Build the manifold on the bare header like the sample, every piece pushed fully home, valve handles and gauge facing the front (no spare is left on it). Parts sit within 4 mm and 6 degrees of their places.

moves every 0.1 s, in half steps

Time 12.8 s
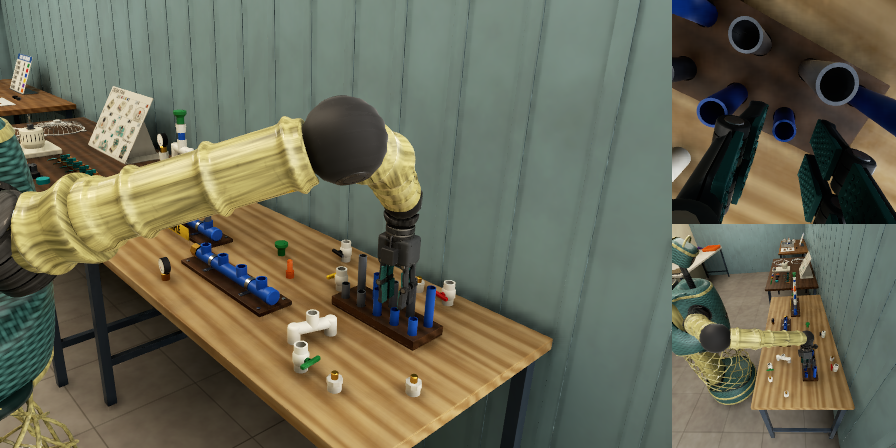C521 R536655544500600500580500439037e502543442

hold
hold
hold
R498512501
R498528501
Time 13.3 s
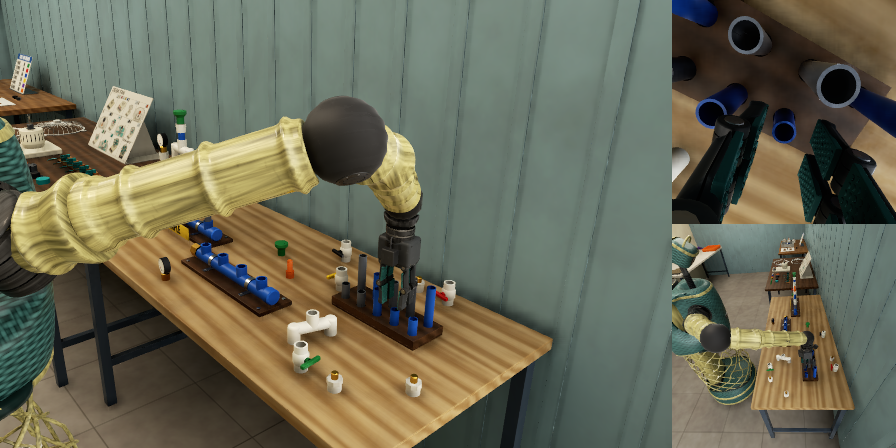C521 R536656544500600500580500440037e502543443

R498544501
R498552501e508522512
R500540500
R499524498
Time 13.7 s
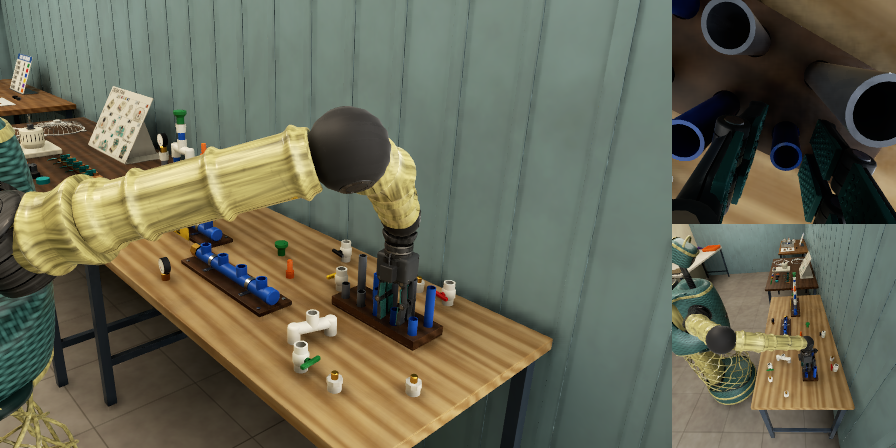C521 R536666544500600499580500440037e504547446

R498508501
R498502501
hold
hold
hold
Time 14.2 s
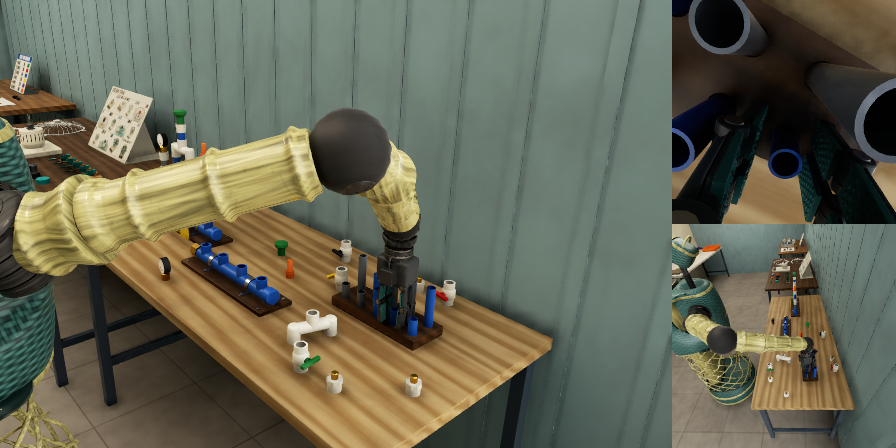C521 R536668544500600500580500440037e504548446

R497498499500500500463
hold
hold
hold
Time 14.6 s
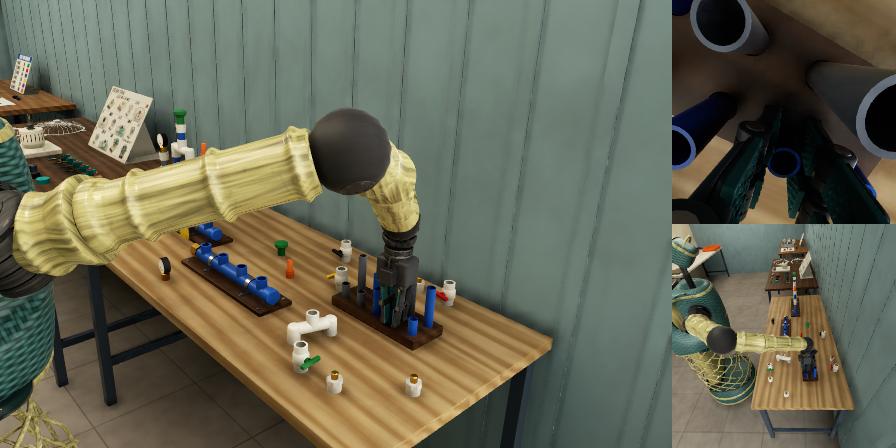C521 R536668544500600500580500440017e504548446

hold
hold
R500486500
R500468500
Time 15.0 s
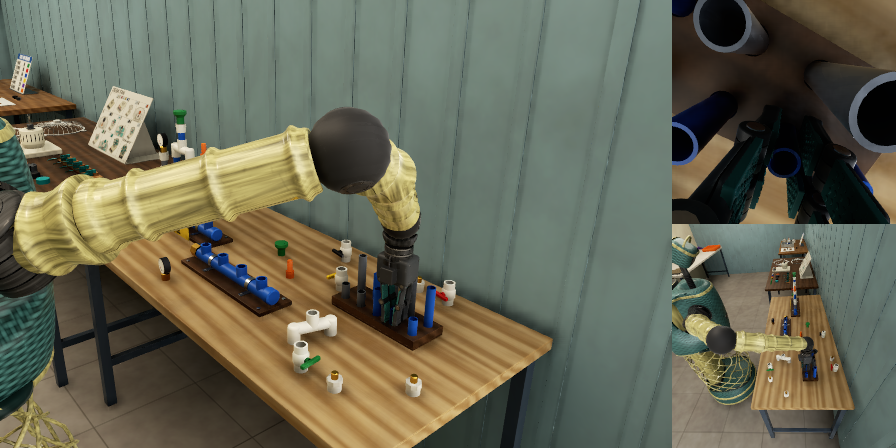C521 R536666544500600500580500440016e504547446

R498442501
R497420502e488474476
R495410503e487472475
R487414506e487468485
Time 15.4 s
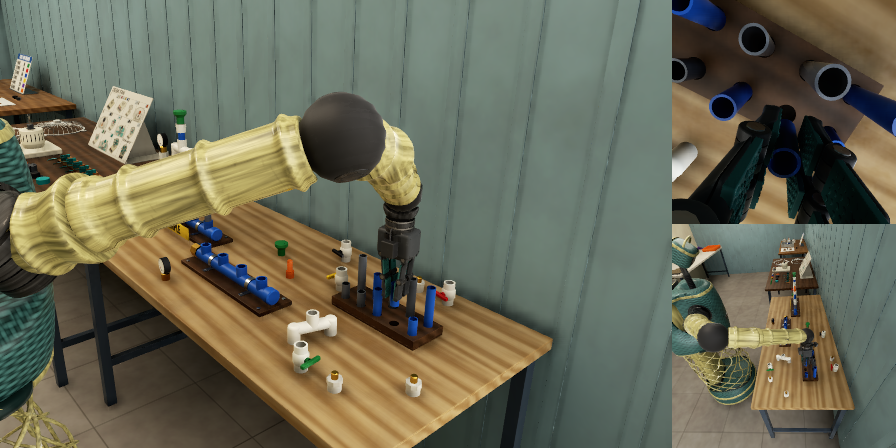C521 R535649545500600500580500440016e501542441

R461432525498502501500e487464502
R432452542500504500500e487464524
R411472557500506500500e487464541
R400484562500506500500e488466552
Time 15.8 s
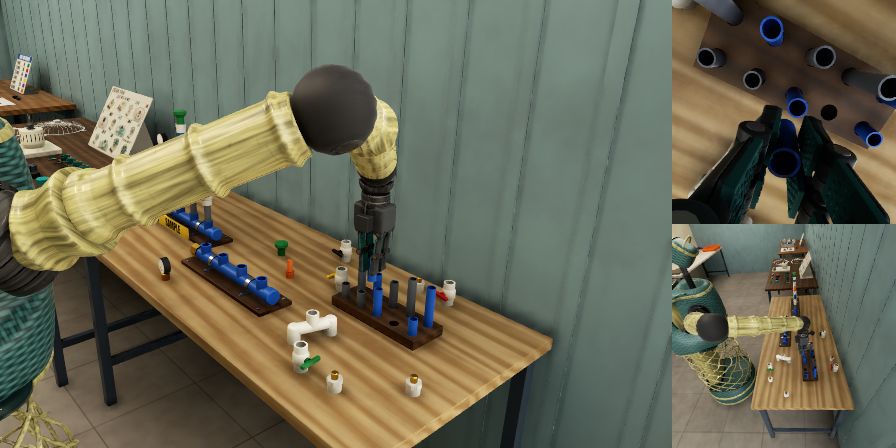C521 R519639555500600500578500437016e498533445

R396494565500506500500e487470562
R395500566e485472566
R392500565501504502500e483474570
R392500565501506502500e481474574
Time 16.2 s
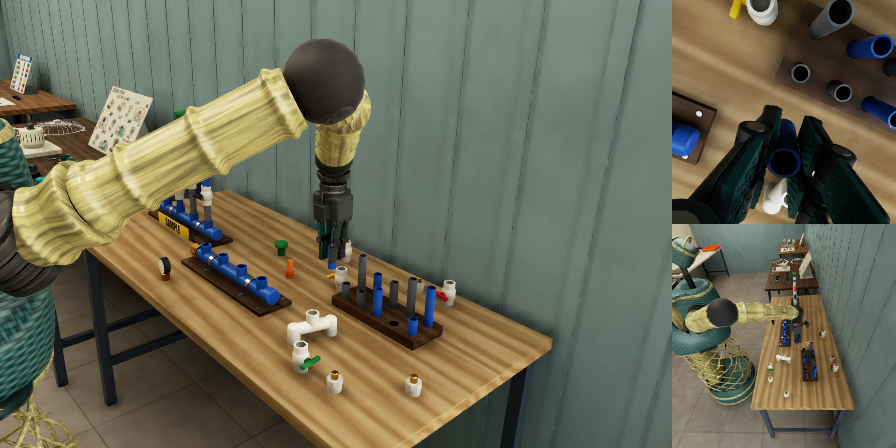C521 R496639569501600500575499434016e495526460

R395500566501506502500e477474579
R395500566501506502500e474476581
R395500566e470478584
R393502564501504502500e467480586
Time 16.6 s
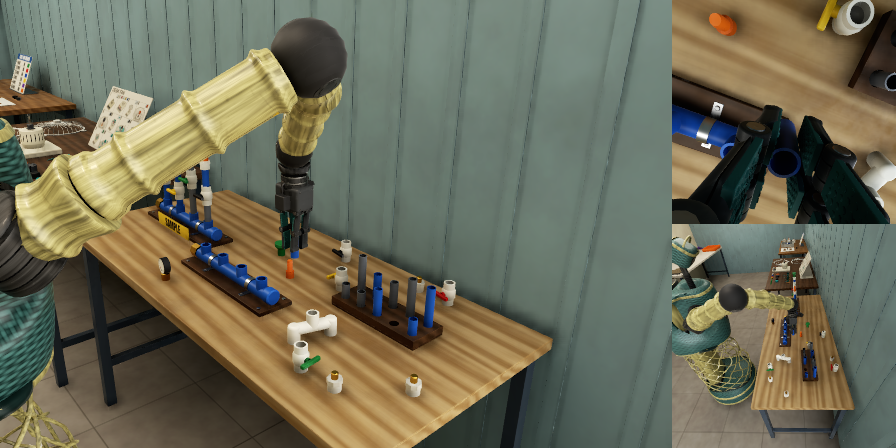C521 R473640583500600500573500431016e488520478

R395502566501506502500e463482587
R395500566500506500500e460486586
R395500566500504500500e455488587
R396504565501504502500e453490586
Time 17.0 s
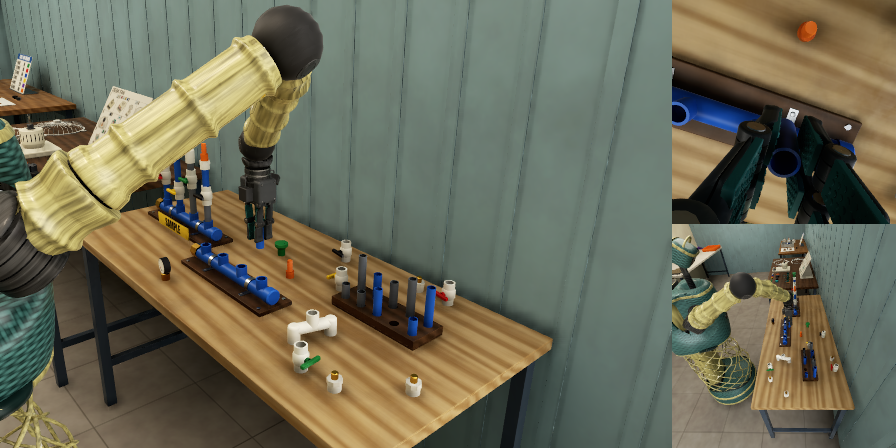C521 R450640597501600499570499429016e479517498

R400508562501506502500e453494583
R408510557e454500578
R425516547503504501500e461504563
R445522536e471508549
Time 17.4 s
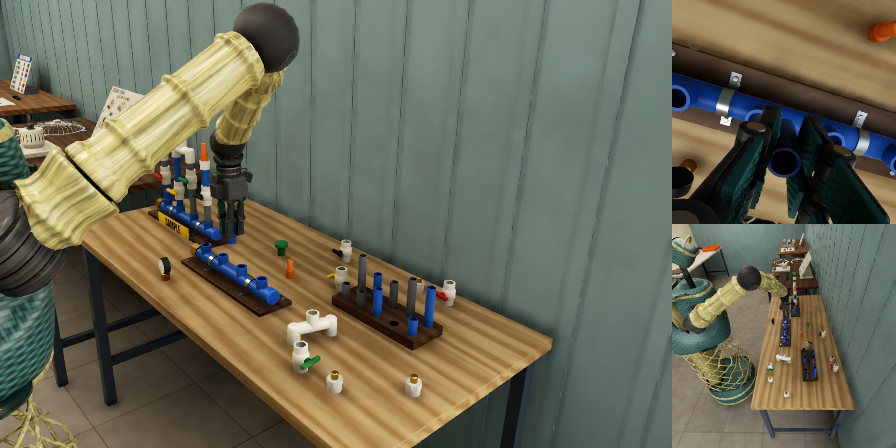C521 R431643609500600500567500426016e469516515

R468520520501502502500
R484518509
hold
hold
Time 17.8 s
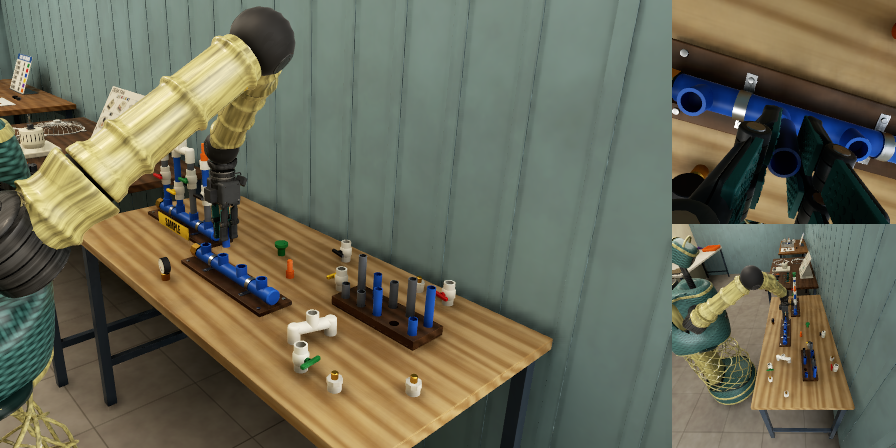C521 R428646611500600500567500426016e466518520

hold
R500500500
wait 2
R500500500
R502500499
hold
R500500500
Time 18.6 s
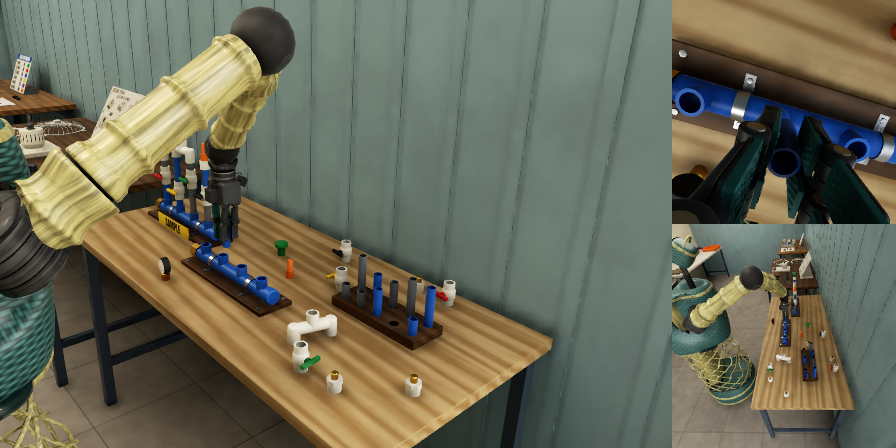C521 R428647610500600500567500426016e466518520

hold
hold
R492508498
R485518496
R486520497
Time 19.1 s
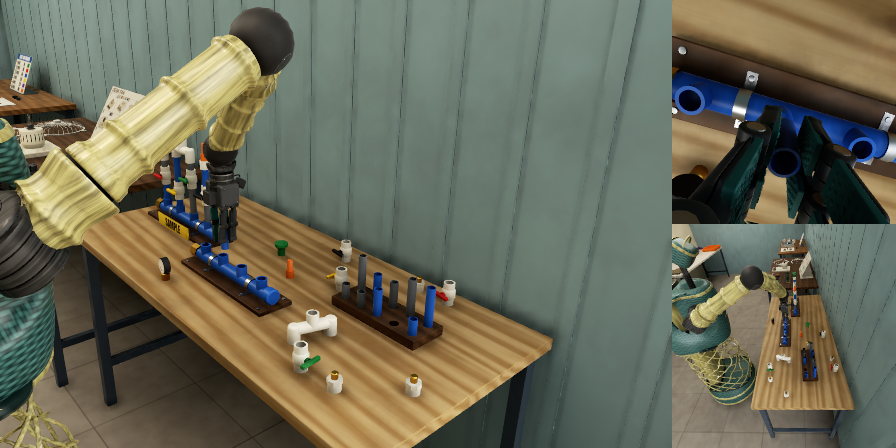C521 R427649610500600500567500426016e465518521

R492518498
R496518498e503512508
R499520498
R500522500
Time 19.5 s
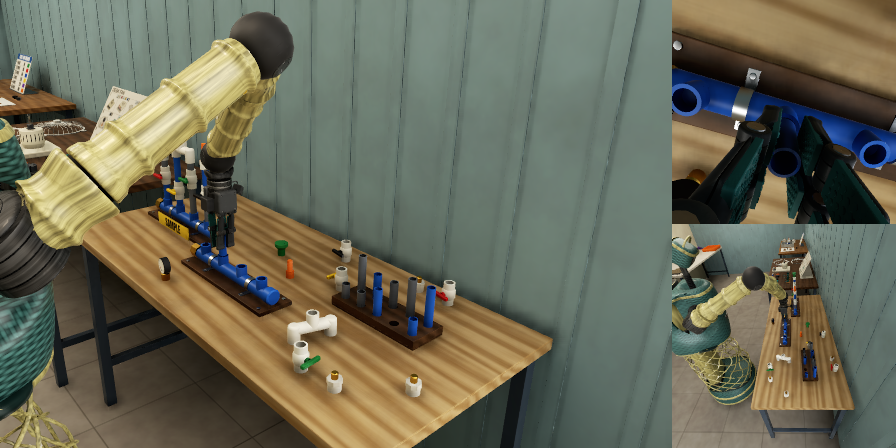C521 R426653610500600500567500426016e465520523

R498524501
R500528500
R500532500
R500534500
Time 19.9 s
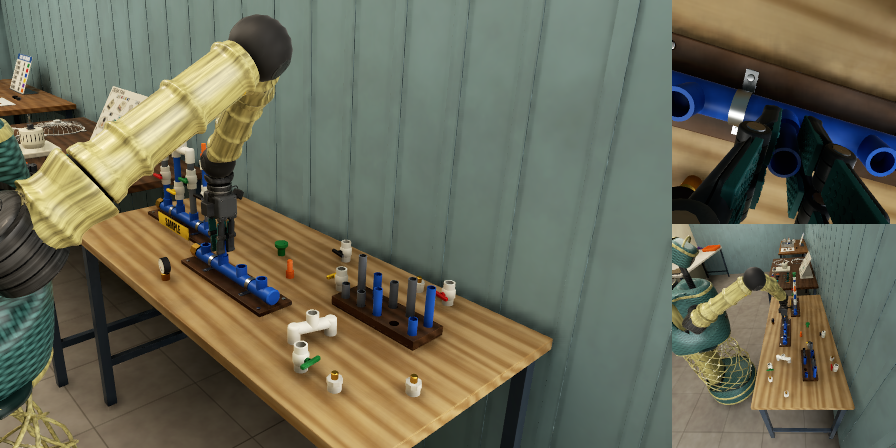C521 R425656610500600500567500426016e465522526

R500530500
hold
hold
R500516500e507512503
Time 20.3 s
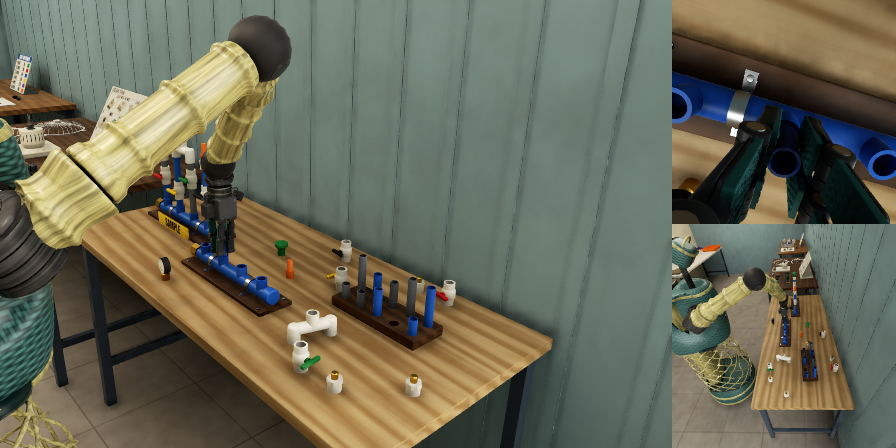C521 R425657610500600500567500426016e465522526

R500508500
R500506500
hold
hold
R500500500
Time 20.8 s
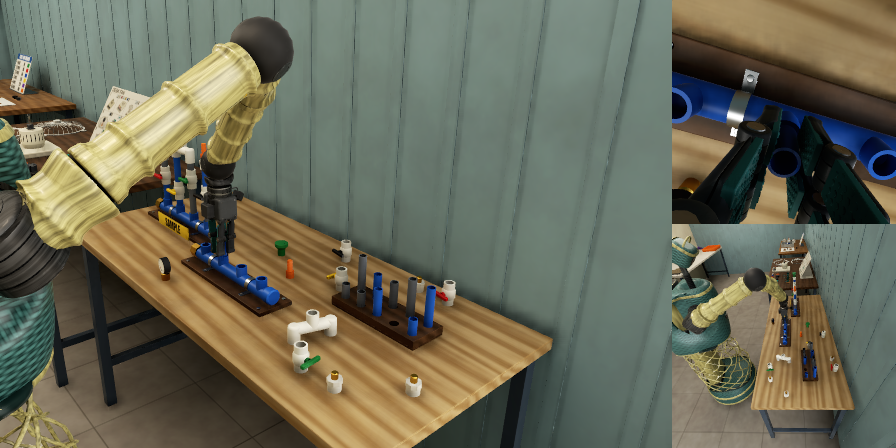C521 R425657610500600500567500426016e465522525

hold
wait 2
R500500500500500500520
hold
hold
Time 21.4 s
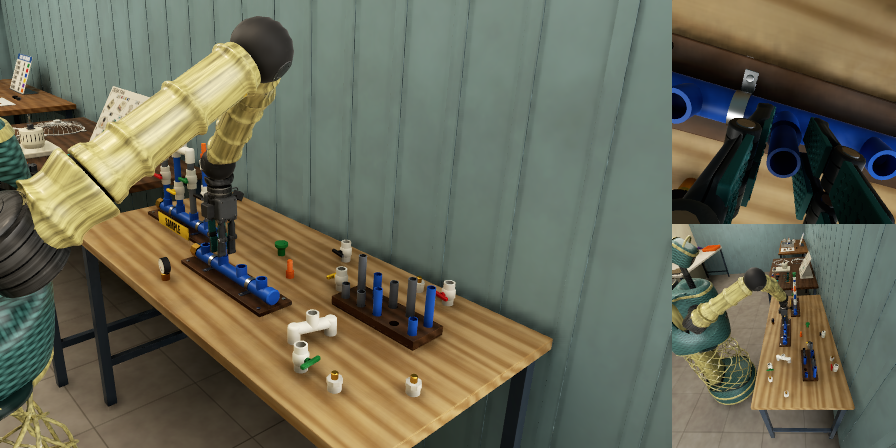C521 R426657610500600500567500426036e465522525

hold
hold
hold
R498486501
R500468500
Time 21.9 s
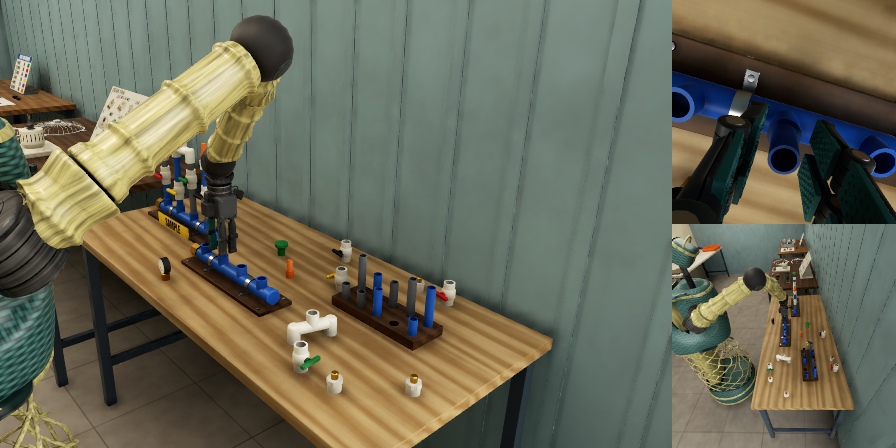C521 R425655610500600500567500426036e465521525

R502444499500496500500e505476472
R510430493500492500500e512476460
R541434482500482500500e531484442
R573452469500472500500e550500429
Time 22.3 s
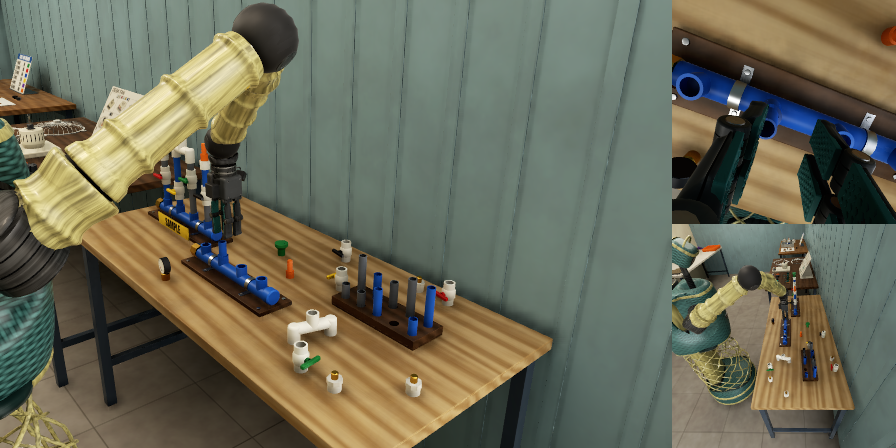C521 R431641607500600500574500433036e468516516

R602472458500464500500e564516417
R616488454500460500500e568528412
R621496450499458498500e566534413
R621502450499458498500e558534416
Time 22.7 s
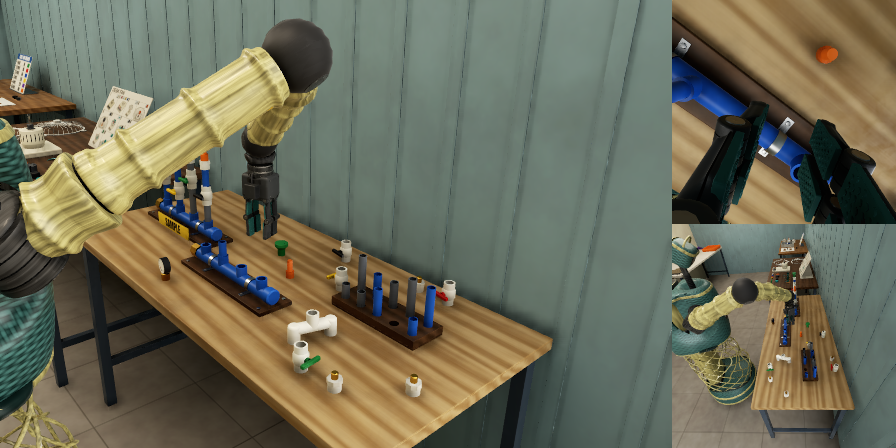C521 R457638597500600500591500459036e483522497

R621504450499460498500e552536418
R620504449499460498500e548540418
R620502449499458498500e541538423
R621504450499458498500e536538426
